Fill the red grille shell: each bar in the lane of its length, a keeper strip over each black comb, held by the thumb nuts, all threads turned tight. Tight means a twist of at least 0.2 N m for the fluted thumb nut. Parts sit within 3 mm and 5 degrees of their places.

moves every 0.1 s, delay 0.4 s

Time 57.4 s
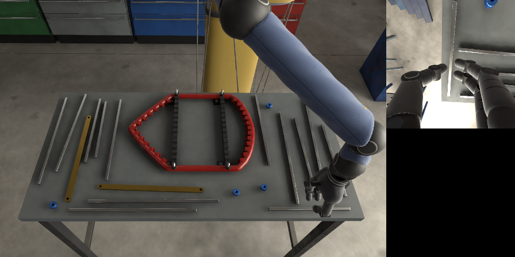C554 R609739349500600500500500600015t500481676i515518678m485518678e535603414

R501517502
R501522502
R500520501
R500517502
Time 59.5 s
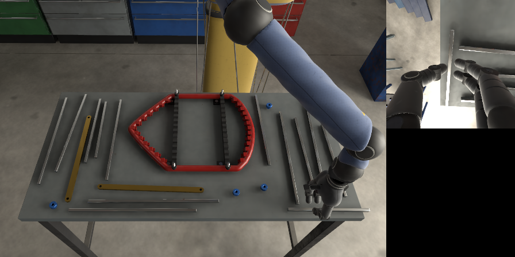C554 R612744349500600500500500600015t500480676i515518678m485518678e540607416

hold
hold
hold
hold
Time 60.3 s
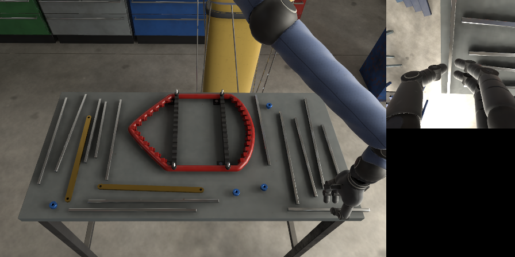C554 R626744349500600500501500600015t500481676i515518678m485518678e556613422

R499508501
R499516501
R500518502
R500513502
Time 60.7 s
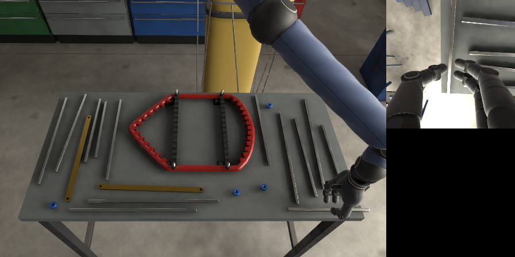C554 R626744349500600500501500600015t500481676i515518678m485518678e556613422

R500508502
R499504502
hold
hold
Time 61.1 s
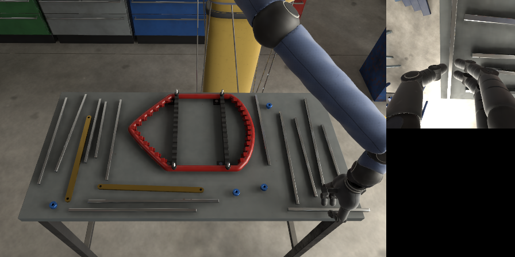C554 R626750349500600501501499600015t500481676i515518678m485518678e559618424

hold
hold
hold
R498498503
hold
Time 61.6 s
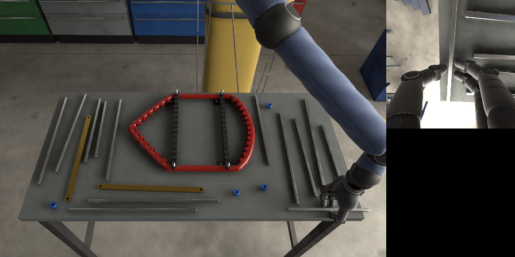C554 R626752349500600500501500600015t500481676i515518678m485518678e561620426

hold
hold
R499499502
Rt500503500i500496500m500496500
Rt500504500
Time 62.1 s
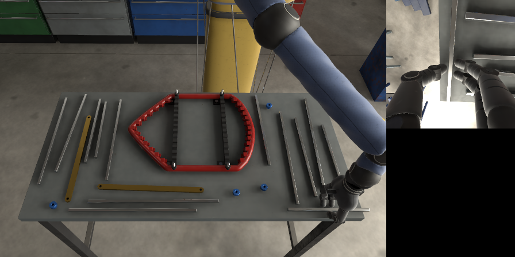C554 R626752349500600500501500600015t500481676i515518678m485518678e560620425

Rt500504500i500496500m500496500
Rt500504500i500495500m500495500
Rt500499500i500495500m500499500
Rt500509496i500493497m500493497
Rt500520490i500486493m500485493
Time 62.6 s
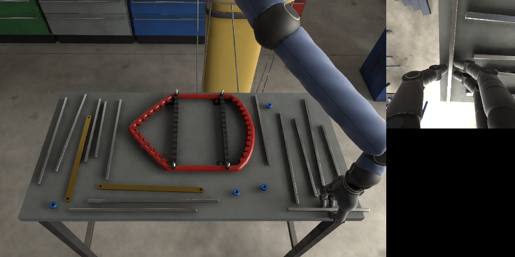C554 R626752349500600500501500600010t500483676i515515678m485515678e560620426

Rt500529485i500480490m500479490
hold
Ri500479490m500479490
hold
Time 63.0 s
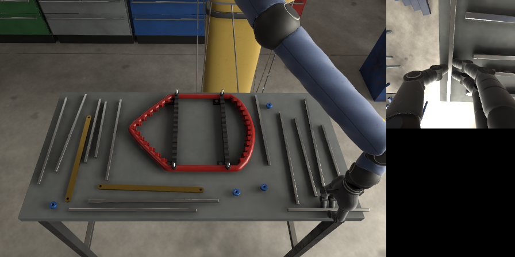C554 R626752349500600500501500600005t500484676i515512678m485513678e560620425

Rt500526486
hold
R499496502
R499487503
R499475503
R497462503
R492455505
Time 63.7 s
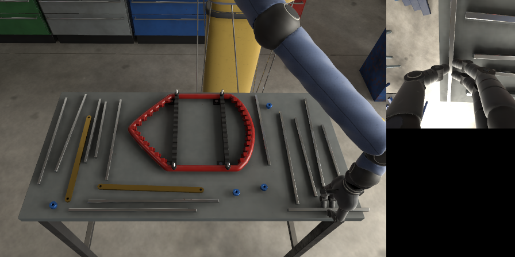C554 R626752349500600500501500600003t500486675i515512678m485513677e560620426

R479461510500500500500
R467472516
R457483520499500500500
R451490523
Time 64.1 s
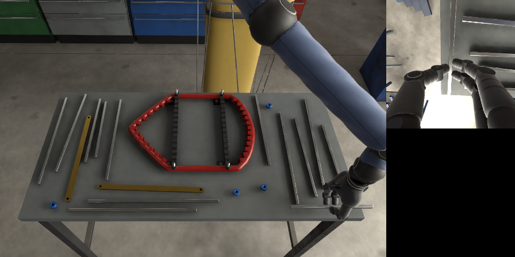C554 R626744349500600500501500600003t500486675i515512678m485513677e554612421

R447496524499499499500
R447499525e437491495
R447499525499500500500
R448498525
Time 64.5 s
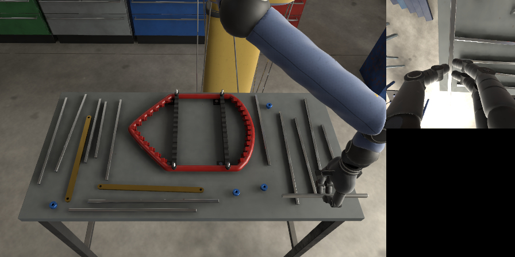C554 R614731354500600497501503600003t500486675i515512678m485513677e531600413

R448500525499500500500
R448500525499500500500
R448500525499500500500
R448499525499500500500e449494510
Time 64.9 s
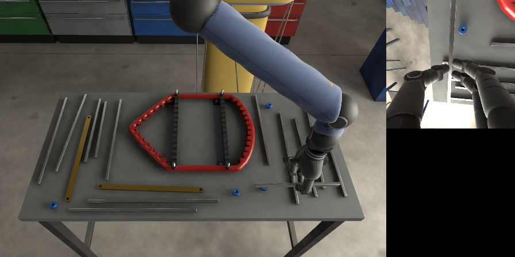C554 R591730364501600495500505600003t500486675i515512678m485513677e503595410

R448499524499500500500
R449498524499500500500
R449498525499500500500
R449499525499500500500e449496520
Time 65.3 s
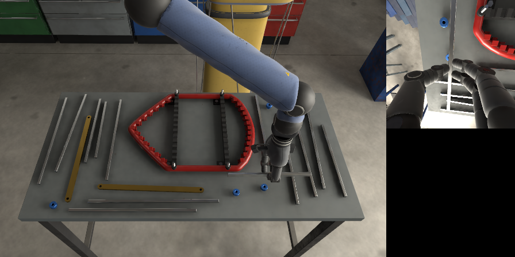C554 R569730374501600492501508600003t500486675i515512678m485513677e478593413

R449499524499500500500e450495522
R449500524499500501500e450496523
R451505523499500501500e454501524
R455511521498500500500
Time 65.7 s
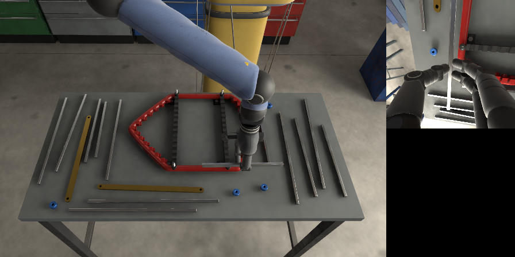C554 R547730384502599489501511599003t500486675i515512678m485513677e455590419

R467517516
R482521510
R494517504
hold
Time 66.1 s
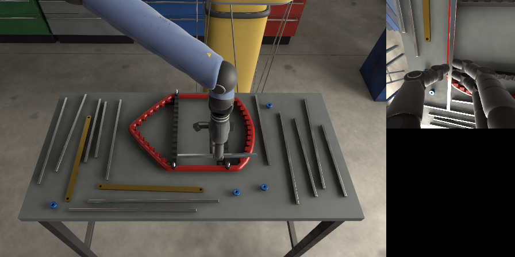C554 R525731393502599487501513599003t500486675i515512678m485513677e435588429

hold
hold
hold
hold
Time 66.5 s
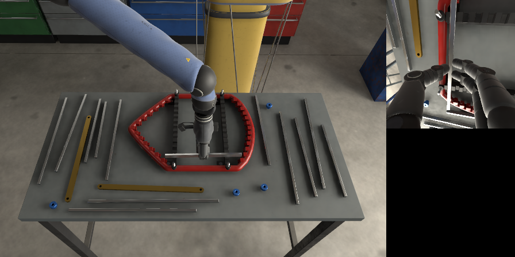C554 R515740398502599486501514599003t500486675i515512678m485513677e427594434

hold
R503499499
hold
hold
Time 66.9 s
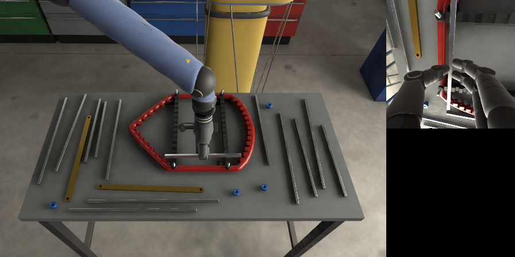C554 R515740398502599486501514599003t500486675i515512678m485513677e426594434

hold
R501504502
R501510503e500507500
R500511502500501500500e501508500
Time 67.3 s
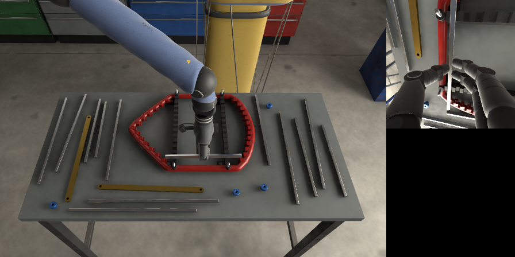C554 R515740397502599486501514599003t500486675i515512678m485513677e427594434

R501508501e500506500
R501505501e498505501
R500502501e498502501
R499499501
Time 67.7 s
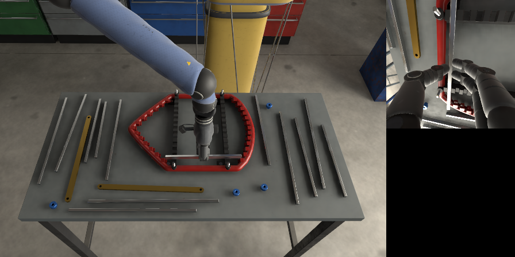C554 R515742398502599486501514599003t500486675i515512678m485513677e427595434

hold
R500498501
hold
hold
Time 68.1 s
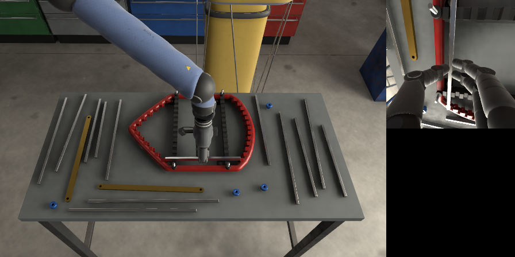C554 R515746398502599486501514599003t500486675i515512678m485513677e428597434

Rt500525487i500478489m500478490
Rt500519491i500483492m500483493
Rt500507497i500494498m500494498
Rt500499500i500501500m500501500
Rt500498500i500502500m500502500
hold
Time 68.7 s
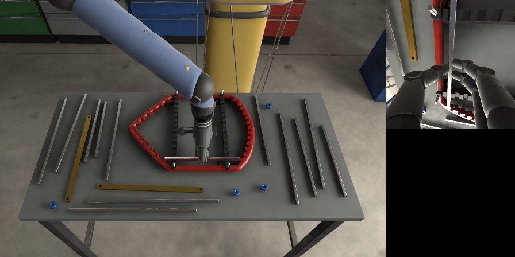C554 R514746398502599486502514599003t500486675i515512677m485513677e427597434

hold
Ri500501500m500501500
hold
hold
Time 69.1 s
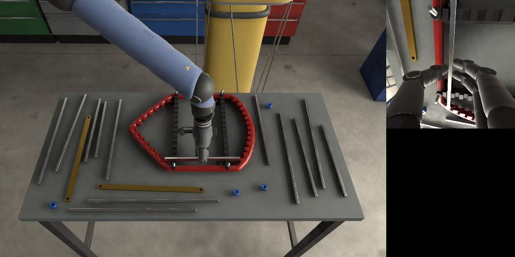C554 R514746398502599486502514599008t500484676i515514678m485515678e427597434

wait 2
R501497502
R501494502
R501491502
R502487502i500501500
R508478502500502500500t500499501m500501500
R517472501500505500500i500501500
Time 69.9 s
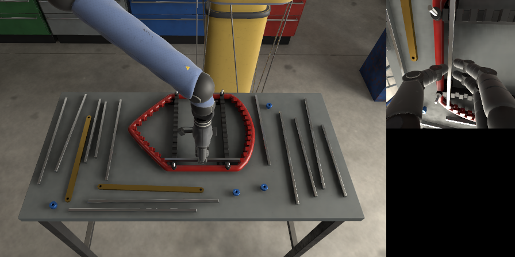C554 R514745398502599486502514599009t500484676i515515678m485516678e427596434

R533475501501511500500t500499501i500501500e524490484
R548484502502516500500t500499500e541497475
R557492502502518500500
R558497503502519500500
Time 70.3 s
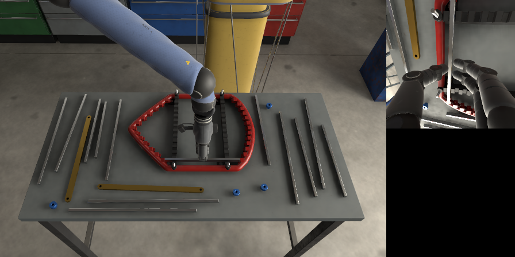C554 R515740398502599486503514599010t500483676i515516678m485516678e427594434

R557497502502519500500
R556499503502519500500e554511479
R557499503502519500500
R558498502501519500500
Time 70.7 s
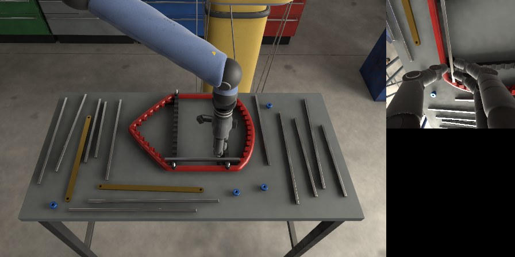C554 R533733399500599488523512597012t500482677i515516678m485516678e441592425

R557499502501519499500
R557499502501519499500
R556499503502519499500e549514493
R556498503501519499500e549512495
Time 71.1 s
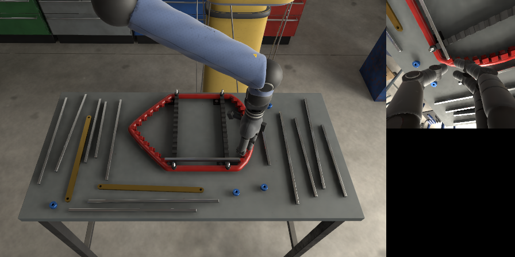C554 R556733399497600491549509587012t500482676i515517678m485517678e464597416

R556499502501519499500e551509496
R557500503501519499500e555499497
R557498502500519498500e553498499
R557498502500519498500e548505502
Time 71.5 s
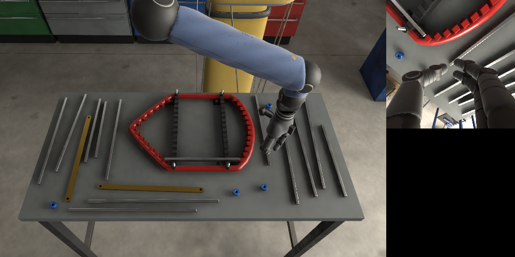C554 R580733400496600495571507570012t500482676i515517678m485517678e486603412

R555500503501519498500e548513504
R555499502501519498500
R556500502500519498500
R555504503500518498500
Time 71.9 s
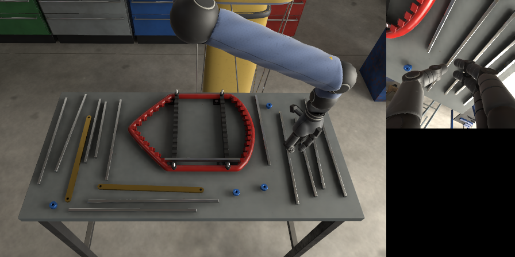C554 R604732401496600497588505547012t500482676i515517678m485517678e509603411

R550512503499517498500
R542520503499514498500
R526524502499509499500
R511523501
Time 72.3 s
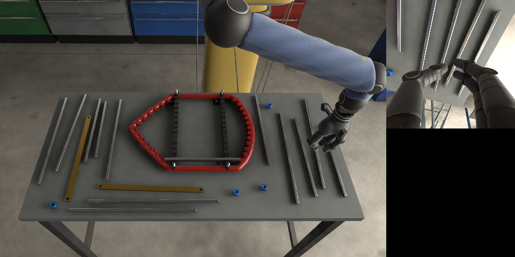C554 R627733401498600500598502521012t500482676i515517678m485517678e529609414

R502514500499501499500e505507503
Re500500500
R499498500
hold
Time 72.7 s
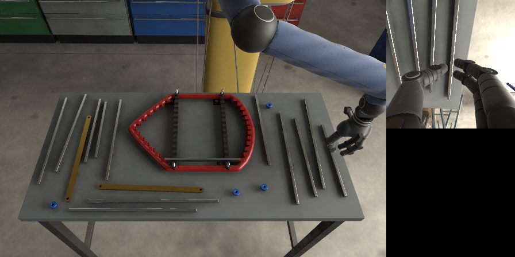C554 R645740402499600501600501500012t500482676i515517678m485517678e545618419

hold
hold
R499499501
hold
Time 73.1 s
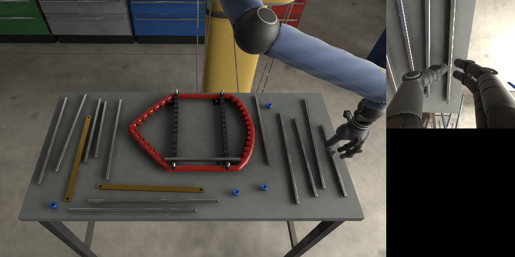C554 R645744402500600500600500499012t500482676i515517678m485517678e546619420

R499499501
hold
hold
hold
R500507502t500498500i500502500m500502500
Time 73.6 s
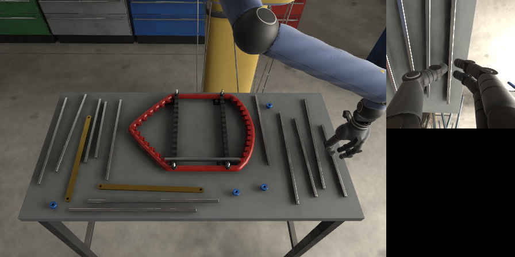C554 R645744402500600500600500500012t500482676i515517678m485517678e546619420

R500515503500499501500
R500517503
R500513501500500500500
R500508501
R500504501
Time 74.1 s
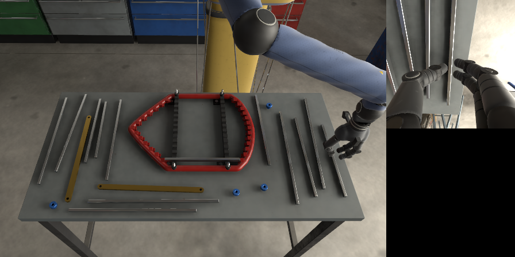C554 R645747402500600500600500500014t500481676i515517678m485517678e546620420

hold
hold
hold
R500499501t500504500i500496500m500496500
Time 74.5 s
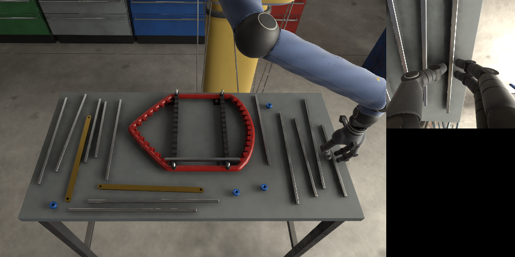C554 R645752402499600500600501500016t500480677i515518678m485518678e547624422

Rt500505500i500495500m500495500
Rt500505500i500495500m500495500
Rt500505500i500495500m500495500
Rt500504499i500497499m500496499
Rt500515493i500489495m500488495
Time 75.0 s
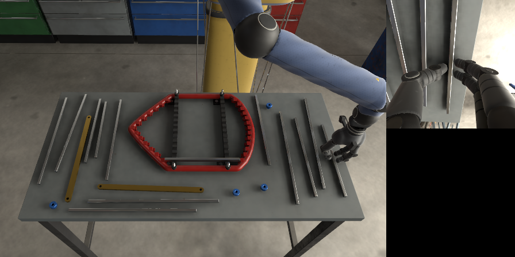C554 R645752402499600500600501500012t500482676i515517678m485517678e547624422

Rt500525486i500481490m500481490
Rt500527484i500478489m500478489
Ri500478490
Rt500526486m500478490
hold
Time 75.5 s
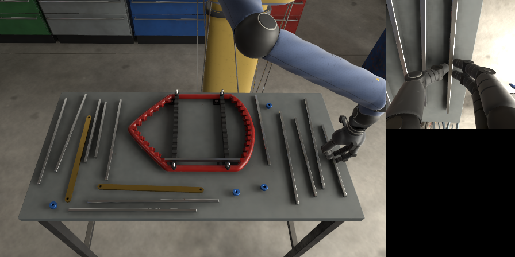C554 R645752402499600500600501500005t500485677i515513678m485513678e547624422

hold
hold
R500487501
R500475501
R498462501500499500500
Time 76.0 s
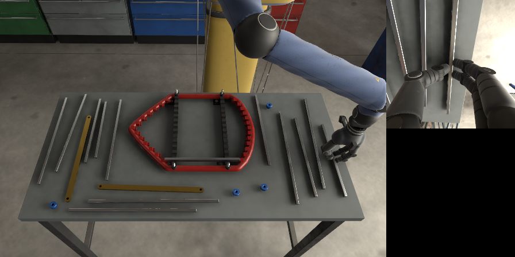C554 R645752402500600500600500500003t500487675i515513677m485513678e547624422

R491456502500497501500
R475460501500492501500e475472487
R459471502500486502500e466464485
R447484501500482502500e461461485
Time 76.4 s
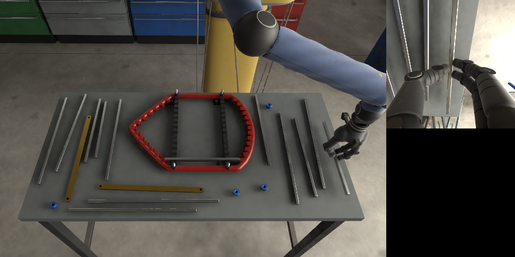C554 R645746402500600500600500500003t500487675i515513678m485513678e546622421

R443492502500481502500e457471488
R442497502500481502500e455481491
R443499502500480502500
R444499501500480502500
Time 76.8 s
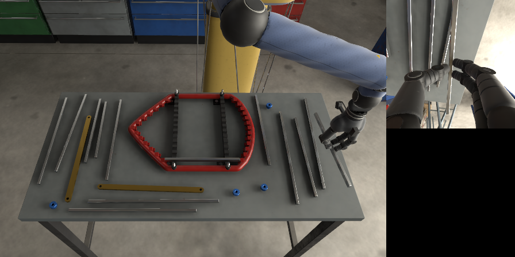C554 R633732403498600499599502515003t500487675i515513678m485513678e536609415

R444499502500480502500
R444499502500481502500
R444499502499481502500e449495502
R444499503499481502500e449494504
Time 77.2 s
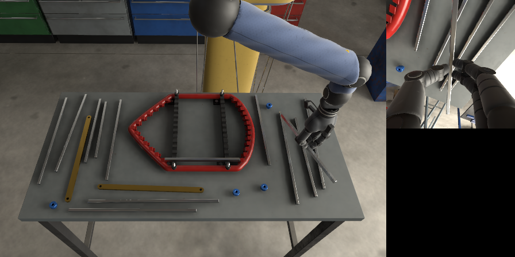C554 R609731403497600497591504542003t500487675i515513678m485513678e517599411

R444499503499481502500e453489505
R445499502499481502500e453486507
R444498502499480502500e451487509
R445497501499480501500e448485511
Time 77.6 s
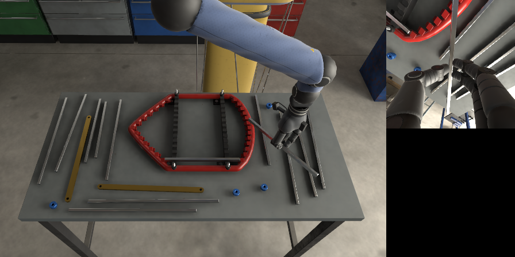C554 R585731403496600494575507566003t500487675i515513678m485513678e496594410

R444501504499481501500e447491514
R444496501498481501500e447487517
R444499503499481501500e448490519
R444499502499481501500e446490523
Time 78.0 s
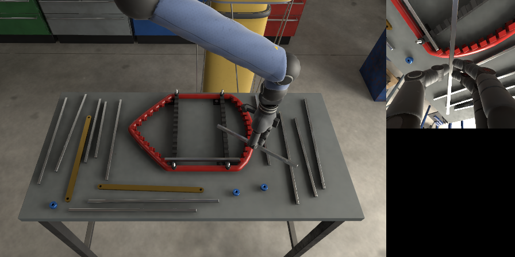C554 R560731403496600491553509585003t500487675i515513678m485513678e475588413

R445501502498481501500e445496526
R449507502498482500500e437517533
R455513502499485500500e442528534
R469520502499490500500e462526524
